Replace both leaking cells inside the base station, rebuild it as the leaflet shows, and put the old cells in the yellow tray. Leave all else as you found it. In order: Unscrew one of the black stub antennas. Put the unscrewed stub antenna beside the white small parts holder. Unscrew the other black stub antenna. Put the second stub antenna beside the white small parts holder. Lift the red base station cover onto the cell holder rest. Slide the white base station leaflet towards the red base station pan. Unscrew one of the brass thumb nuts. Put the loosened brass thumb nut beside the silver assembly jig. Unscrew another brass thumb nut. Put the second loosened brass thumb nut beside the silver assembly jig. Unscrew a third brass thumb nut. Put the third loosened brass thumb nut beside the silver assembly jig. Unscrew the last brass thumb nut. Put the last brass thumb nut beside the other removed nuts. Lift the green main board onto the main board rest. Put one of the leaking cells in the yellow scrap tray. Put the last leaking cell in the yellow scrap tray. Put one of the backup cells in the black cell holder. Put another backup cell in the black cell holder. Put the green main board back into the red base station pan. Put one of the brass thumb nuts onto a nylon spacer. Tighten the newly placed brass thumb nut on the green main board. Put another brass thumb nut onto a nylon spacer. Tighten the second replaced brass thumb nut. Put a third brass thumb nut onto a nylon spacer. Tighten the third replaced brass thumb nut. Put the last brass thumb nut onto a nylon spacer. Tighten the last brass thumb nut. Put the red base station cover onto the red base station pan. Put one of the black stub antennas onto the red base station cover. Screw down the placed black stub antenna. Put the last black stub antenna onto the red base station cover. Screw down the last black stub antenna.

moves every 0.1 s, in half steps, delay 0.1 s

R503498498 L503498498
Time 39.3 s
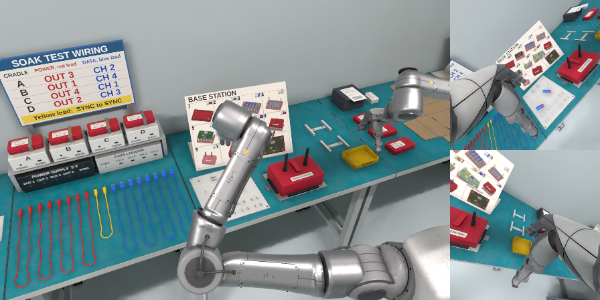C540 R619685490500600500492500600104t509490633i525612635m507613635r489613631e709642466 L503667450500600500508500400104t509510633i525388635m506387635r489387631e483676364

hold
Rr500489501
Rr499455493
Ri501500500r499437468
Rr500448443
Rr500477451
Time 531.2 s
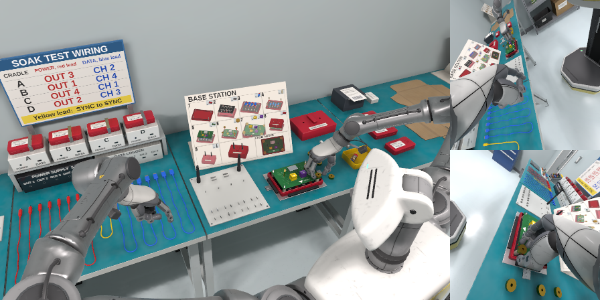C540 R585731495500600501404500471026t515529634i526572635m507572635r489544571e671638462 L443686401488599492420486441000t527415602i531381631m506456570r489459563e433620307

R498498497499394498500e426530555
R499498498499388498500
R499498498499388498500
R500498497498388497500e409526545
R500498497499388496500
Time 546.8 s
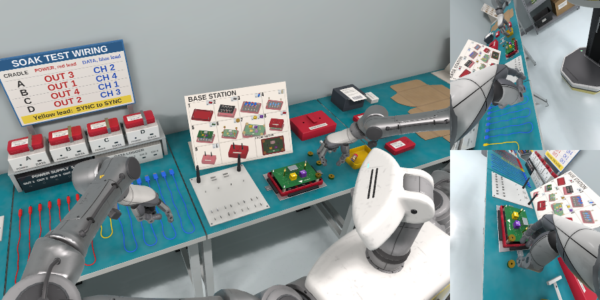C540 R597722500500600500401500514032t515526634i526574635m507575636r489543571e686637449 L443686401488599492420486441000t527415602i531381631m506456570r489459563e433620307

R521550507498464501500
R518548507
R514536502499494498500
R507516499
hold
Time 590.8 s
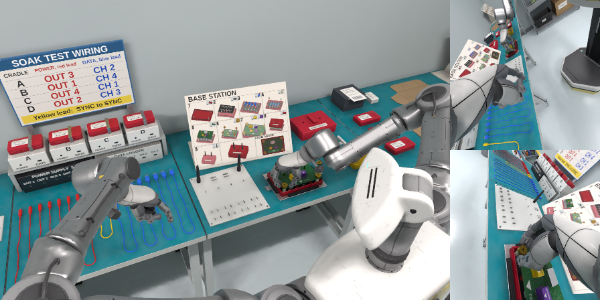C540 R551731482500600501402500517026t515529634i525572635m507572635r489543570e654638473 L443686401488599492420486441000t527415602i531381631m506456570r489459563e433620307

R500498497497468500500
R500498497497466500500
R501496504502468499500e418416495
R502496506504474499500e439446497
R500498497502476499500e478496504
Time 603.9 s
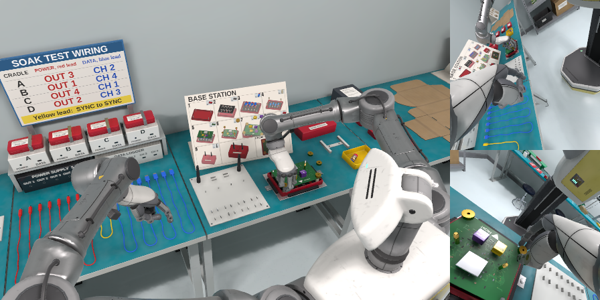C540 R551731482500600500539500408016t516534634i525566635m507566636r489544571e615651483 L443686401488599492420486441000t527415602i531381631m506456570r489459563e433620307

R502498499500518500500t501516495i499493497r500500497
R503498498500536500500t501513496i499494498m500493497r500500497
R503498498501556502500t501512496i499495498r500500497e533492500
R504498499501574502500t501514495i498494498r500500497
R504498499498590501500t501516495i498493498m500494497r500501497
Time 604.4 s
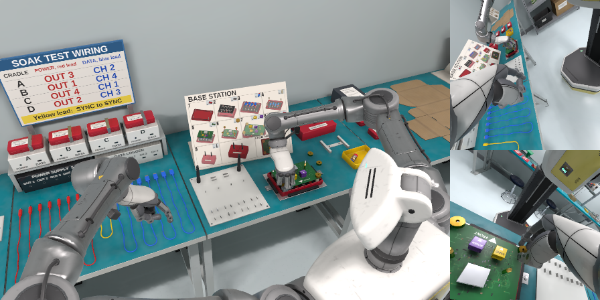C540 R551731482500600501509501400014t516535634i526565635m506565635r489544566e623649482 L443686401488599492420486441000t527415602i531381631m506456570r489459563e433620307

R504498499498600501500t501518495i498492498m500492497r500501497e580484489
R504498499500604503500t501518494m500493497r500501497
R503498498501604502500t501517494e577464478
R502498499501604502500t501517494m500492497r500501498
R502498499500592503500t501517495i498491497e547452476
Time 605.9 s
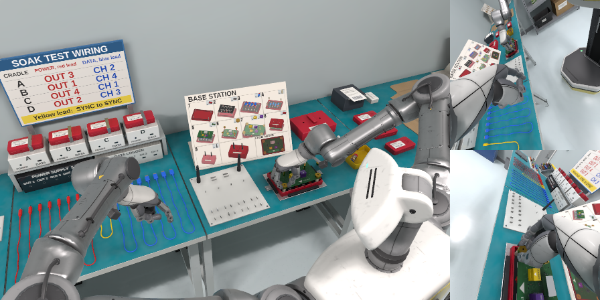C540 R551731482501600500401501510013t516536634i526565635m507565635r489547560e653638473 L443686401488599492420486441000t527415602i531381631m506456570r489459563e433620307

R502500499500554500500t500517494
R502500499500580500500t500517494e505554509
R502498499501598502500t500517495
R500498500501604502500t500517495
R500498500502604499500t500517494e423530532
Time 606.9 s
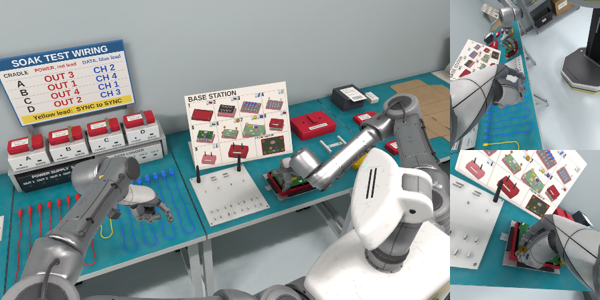C540 R551731482498600499510501599013t516535634i526565635m507565635r489547560e629657482 L443686401488599492420486441000t527415602i531381631m506456570r489459563e433620307

R503498498499548496500t500517494
R503498498500522497500t500518494i498493497
R504498499500506497500t499515495m500494497
Rt500517494m500493496
R504498499t499516495m500493497
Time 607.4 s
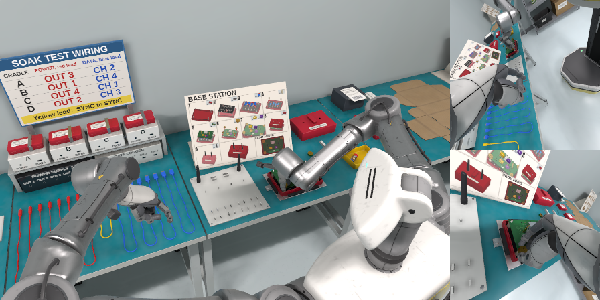C540 R551731482500600500538500592013t516535634i526564635m506565635r489547560e623657483 L443686401488599492420486441000t527415602i531381631m506456570r489459563e433620307

Rt500508498i499497499m500496499
R504496499t500499500i500500501m500500501
Ri500501500
R504496499m500501500
R504480499t500500499i500501499m500501499
R502454499t500499500i500501500m500502500
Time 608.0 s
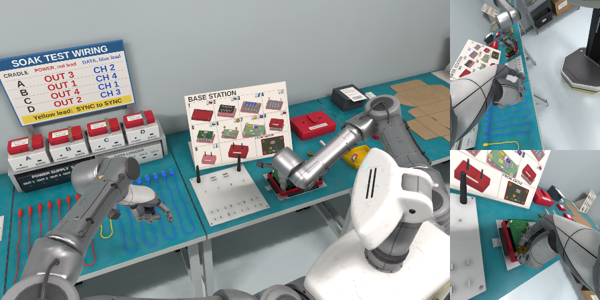C540 R551731482500600500539500592017t516533634i526567635m506566636r489547560e623656483 L443686401488599492420486441000t527415602i531381631m506456570r489459563e433620307

R509440511500484500500t499495500i500505500m500506500r500499501
R520444530500458500500t499494500i500507500m500508500r500498505
R535464549498432501500t499495500i500506500r500497507e617466478
R545484561498412501500r500497507e643472463
R551496569500402503500i500502500r500499506
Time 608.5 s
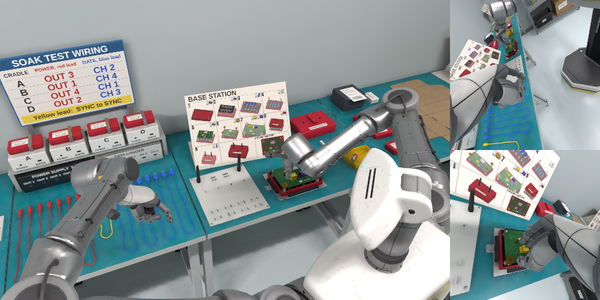C540 R555719489501600499505501600031t515527634i526573635m506575635r489544566e644647478 L443686401488599492420486441000t527415602i531381631m506456570r489459563e433620307

R552500571500398503500
R550498570500400503500
R548500569500402503500r500500501e573470454
R543498563501412504500e538462468
R536496553501426504500
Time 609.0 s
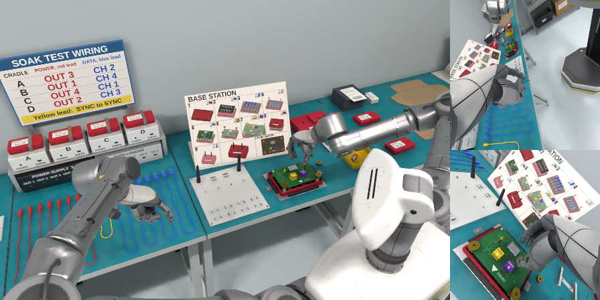C540 R567720505503600498431503573032t515527634i526575635m506575635r489544571e666643467 L443686401488599492420486441000t527415602i531381631m506456570r489459563e433620307

R531496547501438504500
R530498545500444503500
R532504548500444500500e481518518
R535510551500442500500e478548527
R535520551498452501500e474552528
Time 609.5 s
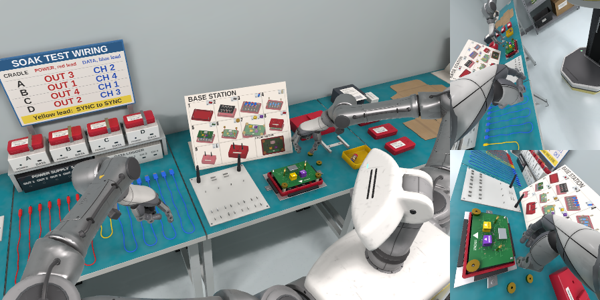C540 R575720518501600500403501523032t515526634i526575635m506575635r489544571e666639466 L443686401488599492420486441000t527415602i531381631m506456570r489459563e433620307

R534528547498468501500e470542526
R533536545500484500500
R533540545
R528538539
R523530530
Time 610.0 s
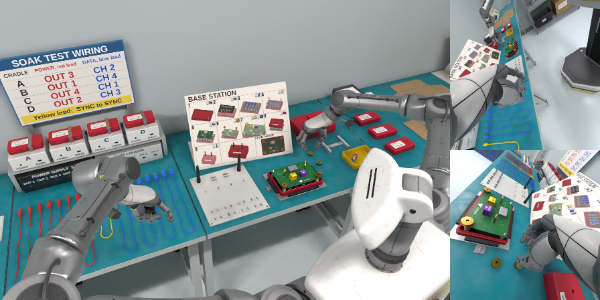C540 R585729533500600499400500497032t515526634i526575635m506575635r489544571e660651472 L443686401488599492420486441000t527415602i531381631m506456570r489459563e433620307

R513518517
R508506507502500499500
hold
hold
hold
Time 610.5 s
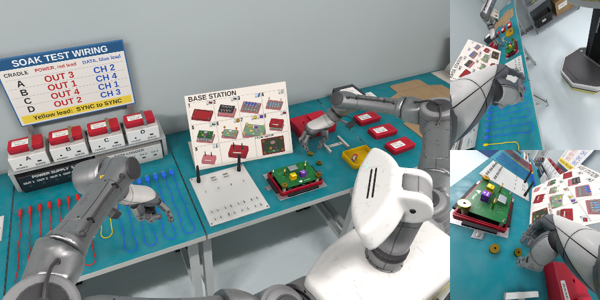C540 R587732536500600499400500497032t515526634i526575635m506575635r489544571e659653473 L443686401488599492420486441000t527415602i531381631m506456570r489459563e433620307

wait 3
R498498497
hold
hold
R500500497
R497510500
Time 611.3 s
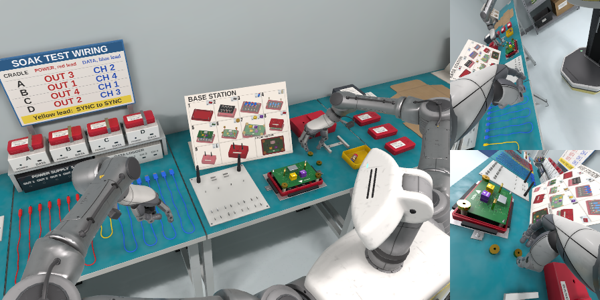C540 R587732536500600500400500497032t515526634i526575635m506575635r489544571e659653473 L443686401488599492420486441000t527415602i531381631m506456570r489459563e433620307

R493522501
R493524501
R497522500
R500520497
R500516497
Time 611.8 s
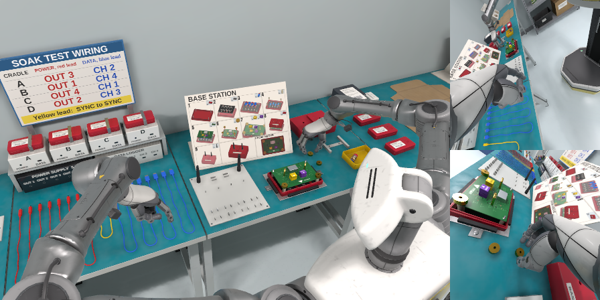C540 R586738536500600500400500497032t515526634i526575635m506575635r489544571e657657474 L443686401488599492420486441000t527415602i531381631m506456570r489459563e433620307

R500508497
hold
hold
hold
Rt500503500i500498500m500496500
Rt501504500i500496500m500495500
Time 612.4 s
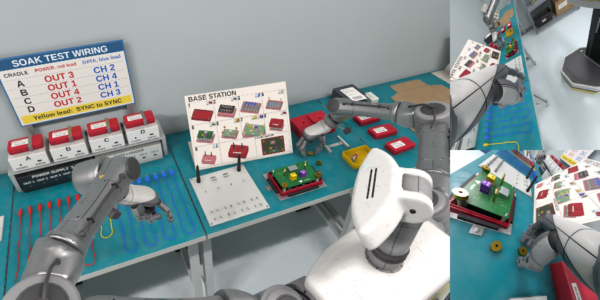C540 R586740536500600500400500497032t515527634i526575635m506575635r489544571e657657474 L443686401488599492420486441000t527415602i531381631m506456570r489459563e433620307

Rt501504500m500495500
Rt501504500i500496500m500495500
Ri500496500m500495500
Rt500503501m500495500
Rt501503500i500496500m500495499
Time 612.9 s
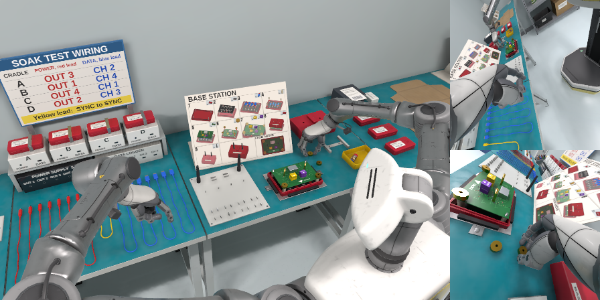C540 R586740536500600500400500497019t516532634i526568635m506566636r489544571e657657474 L443686401488599492420486441000t527415602i531381631m506456570r489459563e433620307

Rt500499500i500496501m501500500
Ri500496500
Ri500495500
Rt501507499i499498499m500496499
Rt501511498i499497499m499495498r500500497
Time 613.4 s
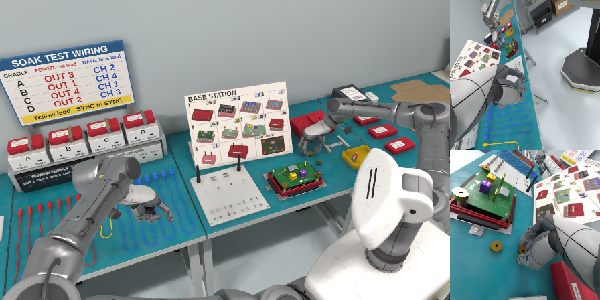C540 R586740536500600500400500497017t515531634i526563636m507565636r489544571e657657474 L443686401488599492420486441000t527415602i531381631m506456570r489459563e433620307

Rt501509498i499499499
Rt501508498i499497499r500500497
Rt500509497i499495498m500495498r500500497
Rt500510497r500500497
R500494497t500510497r500500497
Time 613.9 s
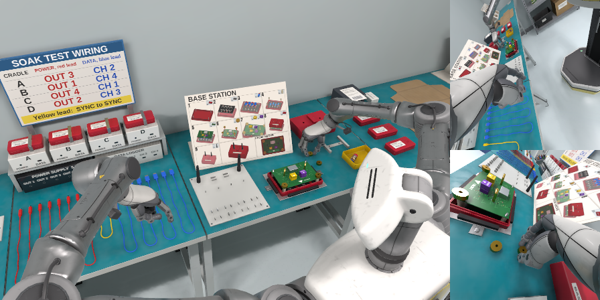C540 R586740536500600500400500497014t516534634i526564635m507565635r489544566e657657474 L443686401488599492420486441000t527415602i531381631m506456570r489459563e433620307

R500486497t500510497r500501497e492490503
R502478499t500510497r500501497
R500470500t500511497r500501497
R500468497t500511497i499494498m500494497r500501498
R500468497t500511497
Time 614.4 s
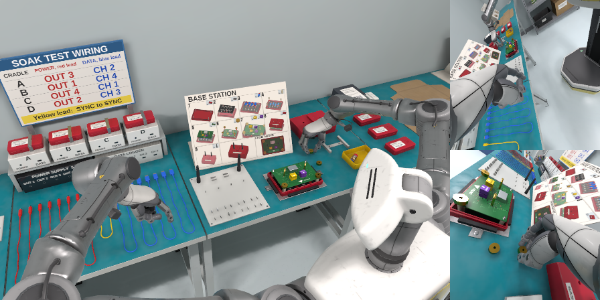C540 R586735536500600500400500497014t516534634i526564635m507565635r489545561e658654474 L443686401488599492420486441000t527415602i531381631m506456570r489459563e433620307

R500476497t500511497r499502499
Rt500512497m500494498
Rt499512497
Rt499512497
Rt499513496
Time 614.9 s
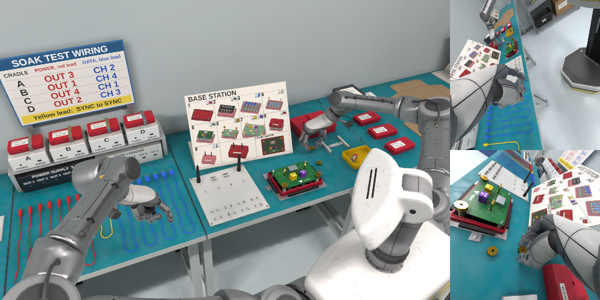C540 R586732536500600500400500497014t516534634i526564635m507565635r488547560e658653473 L443686401488599492420486441000t527415602i531381631m506456570r489459563e433620307

R494486492t499513496
R481464482t499513496i499494498m499493497
R461444467500490500500t499513496
R442432451500472500500t499513496
R433442446500448500500t499513496i498493498e453488518
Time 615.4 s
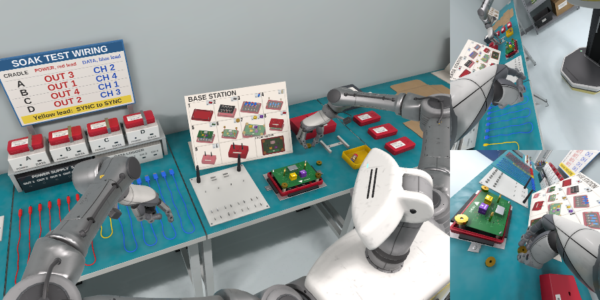C540 R578723530500600500401500489013t516534634i526564635m506564635r488547560e658649473 L443686401488599492420486441000t527415602i531381631m506456570r489459563e433620307

R432468444500422500500t499513496e423510534
R434488447497406500500t499513496e401528539
R437498448497398500500t499513496e385532538
R438500449497398500500t498513496e376526530
R437498448499398498500t498513496e373526522
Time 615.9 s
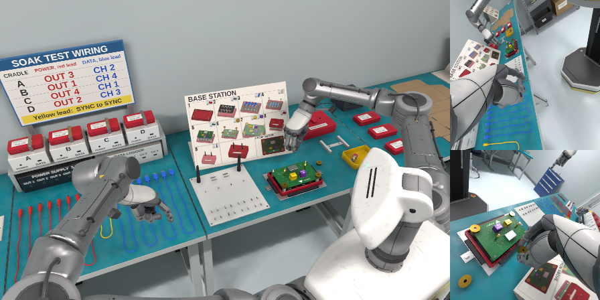C540 R561719518500600500439500421014t516534634i525564635m506564635r488547560e635653481 L443686401488599492420485441000t527415602i531381631m506456570r489459563e433620307

R438498447499398498500t498513496e371518514
R438498447499398498500t498513496
R441502450499402498500t498513496
R444506454499410498500t498513496e391514493
R459516463499432498500t497513496e416500489
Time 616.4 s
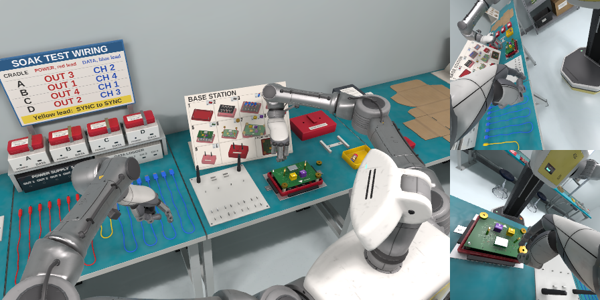C540 R546719505500600500522500402014t516534634i525564635m506564635r488547560e607656483 L443686401488599492420486441000t527415602i531381631m506456570r489459563e433620307

R478526479502462499500t497513496e444494493
R495526491502486499500t497513496
R502512499500496500500t497513496
Rt497513496
Rt497513496
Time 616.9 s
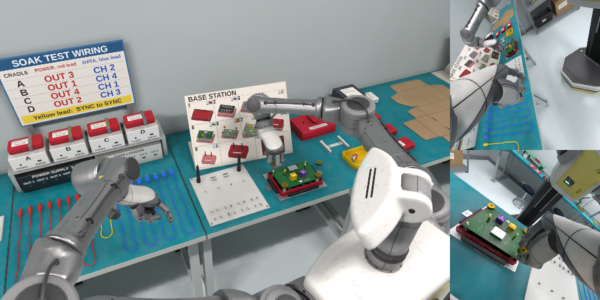C540 R543724503500600500538500408014t516534634i525564635m506564635r488547560e601656482 L443686401488599492420486441000t527415602i531381631m506456570r489459563e433620307

Rt496513496
Rt496513496
R503498498t496513496
Rt496513496
Rt496513496
Rt496513496
Rt496513496
R504498499t495513496
Rt495513496
Rt495513496
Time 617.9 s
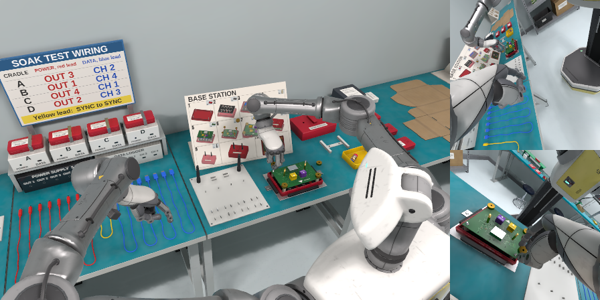C540 R543723503500600500538500408014t516534634i525564635m506564635r488547560e601656482 L443686401488599492420486441000t527415602i531381631m506456570r489459563e433620307

Rt495513496
Rt495513496
R502500499t495513496
R503510500t494513496
R503520500t494513496
R503522500t494513496
R502518499t494513496
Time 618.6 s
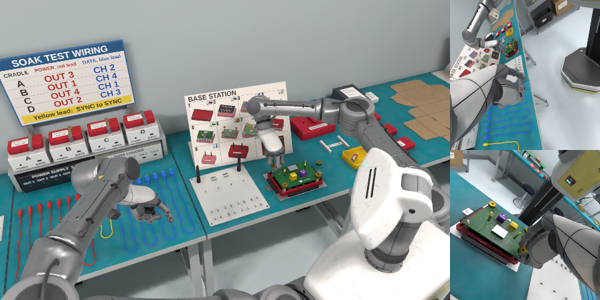C540 R543726503501600500538500408014t516534634i525564635m506564635r488547560e601657482 L443686401488599492420486441000t527415602i531381631m506456570r489459563e433620307

R503514498t494513496
R503512498t494513496
R504510499t494513496
R503508500t494513496
R502504499t494513496
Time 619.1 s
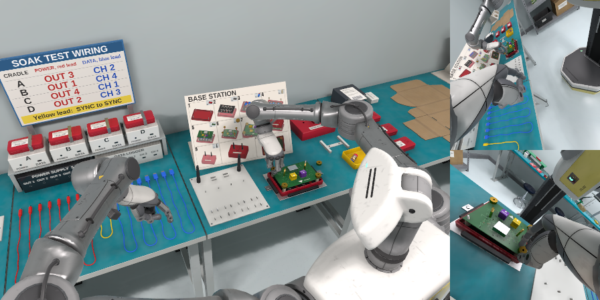C540 R543730503500600500538500408013t516534634i525564635m506564635r488547560e601660482 L443686401488599492420486441000t527415602i531381631m506456570r489459563e433620307

Rt494513496m501494498
Rt494513496
Rt494513496
R503502500500502500500t494513496
R503502500500512500500t494513496
R503502500500524500500t494513496
R504502499501544502500t494513496
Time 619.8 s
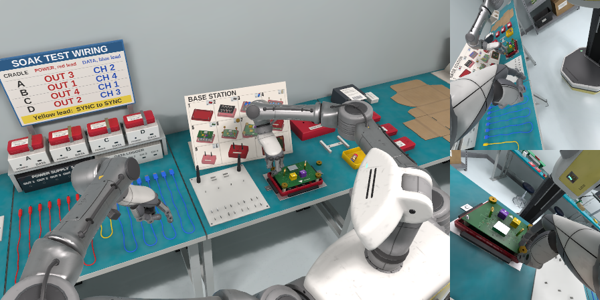C540 R543730503501600500533500406014t516534634i526564635m507564635r488547560e602660482 L443686401488599492420486441000t527415602i531381631m506456570r489459563e433620307

R504502499501566502500t494513496e545494506
R503502500500588500500t494513496
R503502500500604500500t494513496i499494498e585490505
R504502499500612503500t494513496e604482500
R504502499500614503500t494513496m499494498
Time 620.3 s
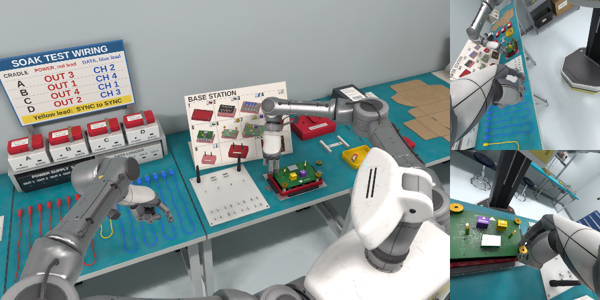C540 R543730503502600500463501407014t516534634i526564635m508564635r488547560e621657483 L443686401488599492420486441000t527415602i531381631m506456570r489459563e433619307

R504502499500614503500t494513496e603466486
R503502500500610503500t495513496
R504502499501596504500t494513496e559444482
R504502499501580504500t494513496
R503502500501572502500t494513496
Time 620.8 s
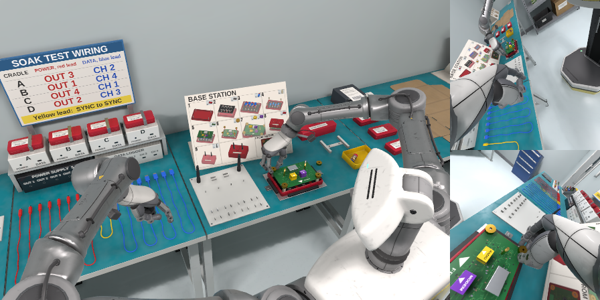C540 R543731503501600500403501474013t516535634i526564635m507564635r488547560e639644479 L443686401488599492420486441000t527415602i531381631m506456570r489459563e433620307

R503502500501564502500t494512496
R503502498500554503500t494512496e501468492
R505502496500548503500t494512496
R505502496501548502500t494512496
R505502496501556502500t494512496m500494497
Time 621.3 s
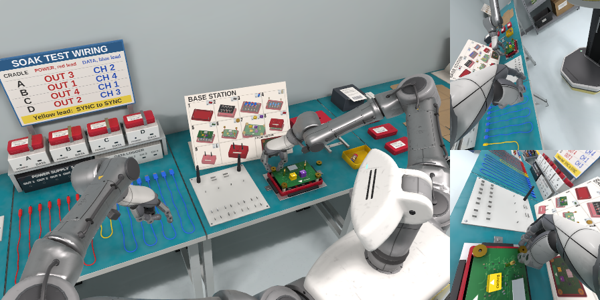C540 R543731503501600500403501525013t516535634i526564635m507564636r488547560e643639477 L443686401488599492420486441000t527415602i531381631m506456570r489459563e433620307

R503502498500578500500t494512496
R503502498501600502500t494512496e494556512
R502502499501612502500t494511496
R500502497501614502500t494511496i498492497e433528521
R502500499500614500500t494512497
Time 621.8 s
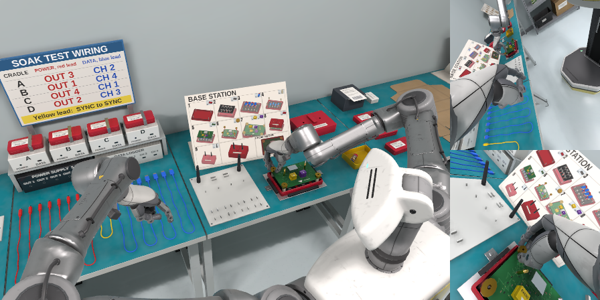C540 R543731503499600499450501587014t516535633i526564635m507564635r488547560e639651480 L443686401488599492420486441000t527415602i531381631m506456570r489459563e433620307

R502500499502614499500t495512497i499493498
R502500496500614497500t495513496i499494498e393516515
R502500496500614497500t495513496m500495498
R502500499502612496500t495513496e393516502
R502502499501608494500t495513496e401502496
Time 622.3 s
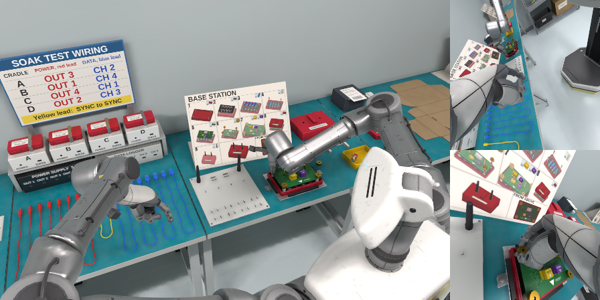C540 R543731503498600500548501588013t516534634i526564635m507564635r488547560e615655483 L443686401488599492420486441000t527415602i531381631m506456570r489459563e433620307

R502500496499590496500t495513496e413480492
R502500496500564497500t495513496e437470491
R503500498502534499500t495513496
Rt494512496
R502500499499502498500t495513496
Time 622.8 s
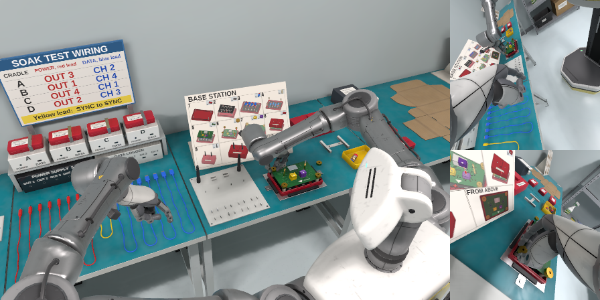C540 R543731503500600501588500547013t516534634i527564635m507564635r488547560e603651482 L443686401488599492420486441000t527415602i531381631m506456570r489459563e433620307

Rt495513496
Rt495512496
Rt496509498i499496499m500496499
Rt499502500i500499500m500499500e493492498
R504500499500498500500t500499500i500501500m500500499e492482496
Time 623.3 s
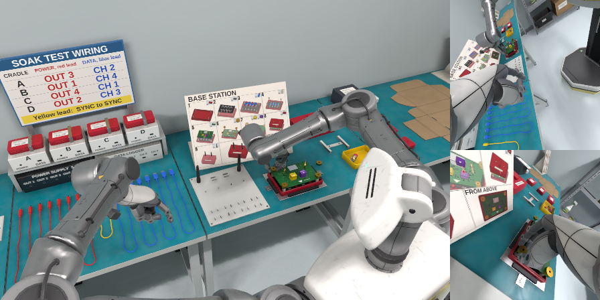C540 R543731503500600500589499547014t516534634i527564635m507564635r488547560e602651482 L443686401488599492420486441000t527415602i531381631m506456570r489459563e433620307

R503500500500490500500m500501500e495480496
R503500500500476500500t500499500i500501500m500501500e504486499
R503498500500442503500i500501500m500502500
R503498500500408503500t500497500i500503500m500503500
R504498499501392502500m500503500
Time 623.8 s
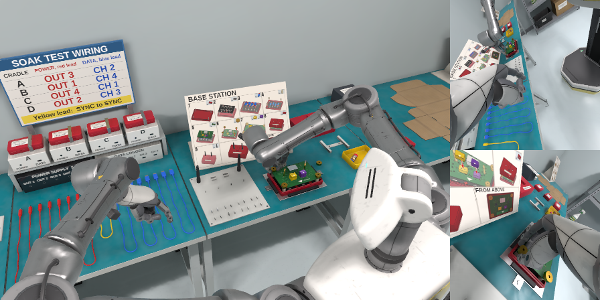C540 R543731503500600500577500564018t516532634i527566635m507567636r488547560e605646481 L443686401488599492420486441000t527415602i531381631m506456570r489459563e433620307

R503498498501388502500t500497500
R503498498498388501500t500499500i500502500m500503500r500498504
R504498499498388501500i499502500r501497507e602494492
R504500499500388503500t500501500i499502500r501497507
R503498500501388504500r500499506e588492483
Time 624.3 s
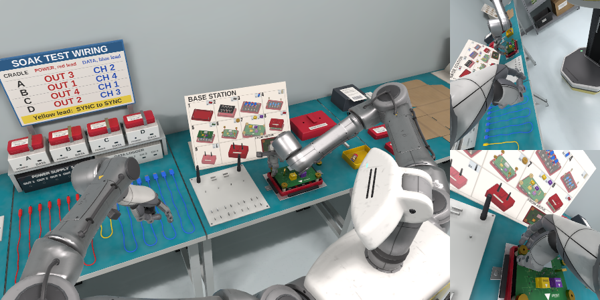C540 R543731503501600500479501598025t515529634i526570635m507571635r489544566e633644480 L443686401488599492420486441000t527415602i531381631m506456570r489459563e433620307

R504498499500388503500r500500504
R504498499498392504500
R503498500498408504500t500499500e506456488
R501498502498424504500
R500498500498434501500t500498501
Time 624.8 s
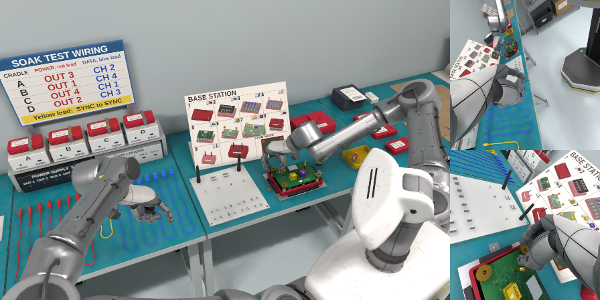C540 R543731502501600500410501543024t515531634i526571635m507572635r489544571e640635477 L443686401488599492420486441000t527415602i531381631m506456570r489459563e433620307

R501498502500450503500
R502498506501470502500
R497492510502482503500e437458491
R496490508501484504500e476496501
R506500498499484498500e499518508
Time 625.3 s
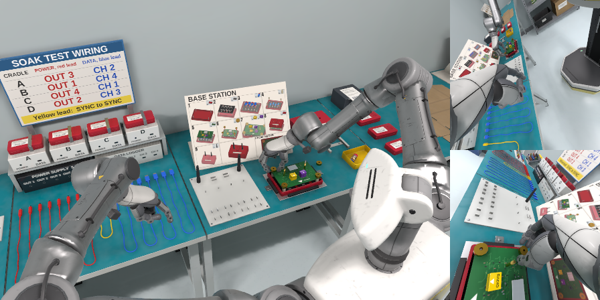C540 R542731503499600501401499511026t515529635i526571635m507572635r489544571e626620474 L443686401488599492420486441000t527415602i531381631m506456570r489459563e433620307

R512506493498484497500
R508504497499484498500t500501499e495514506
R502498499498484501500e491512505
R502498499500484500500r500500501
R502498499500484500500e484508505
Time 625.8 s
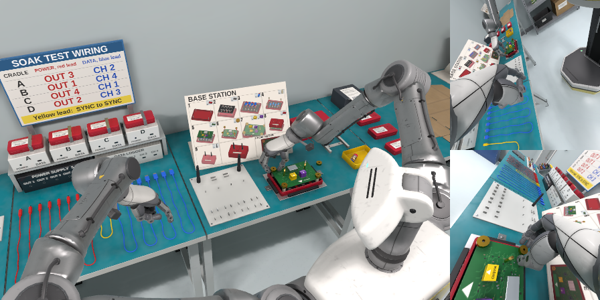C540 R543731503500600500400500496026t515529634i526571635m507572635r489544571e626623475 L443686401488599492420486441000t527415602i531381631m506456570r489459563e433620307

R500498500500482500500
R502498499498482501500
R502498499500484500500
R502498499500468500500e485522509
R499498498500430500500e476554521
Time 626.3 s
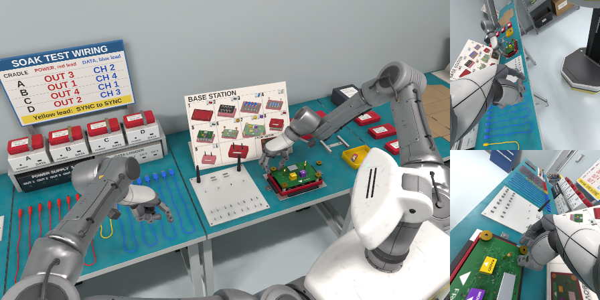C540 R543731503500600500402500481026t515529634i526571635m507572635r489544572e623624476 L443686401488599492420486441000t527415602i531381631m506456570r489459563e433620307

R500500500500402500500e464582528
R503502500499390498500e450594526
R504502499499388498500e437602523
R504500499499390498500
R504500499500390497500
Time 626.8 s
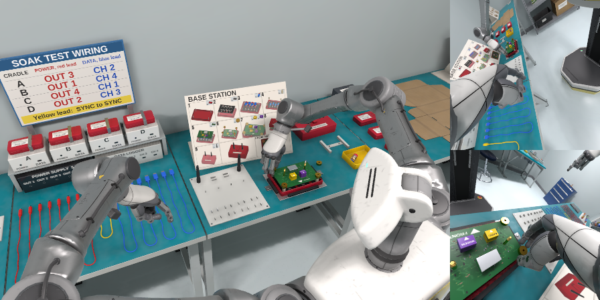C540 R543731503499600501455500410026t515529634i526571635m507572635r489544572e611645482 L443686401488599492420486441000t527415602i531381631m506456570r489459563e433620307

R500498497500388497500
R498496497499402496500
R498494497499430496500
R500494497500458497500
R503498498500480500500
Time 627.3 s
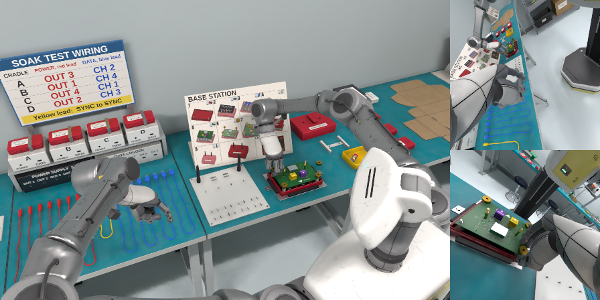C540 R543731503500600500534500406026t515529634i526571635m507572635r489544572e593648479 L443687401488599492420486441000t527415602i531381631m506456570r489459563e433620307

R503498498500494500500
hold
hold
Rt500502500i500497500m499496500
R502498499t501504500i500496500m499495500
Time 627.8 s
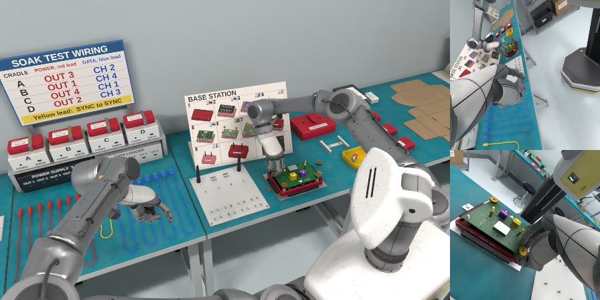C540 R543730503500600500539500408026t515529634i526571635m507572635r489544572e592648479 L443686401488599492420486441000t527415602i531381631m506456570r489459563e433620307

R502498499500502500500i500496500m500495500
Rt501503500i500495500m500495500
Rt500499500i500495500m500495500
Ri500497500m500494500
Rt500503499i499499499m500499499
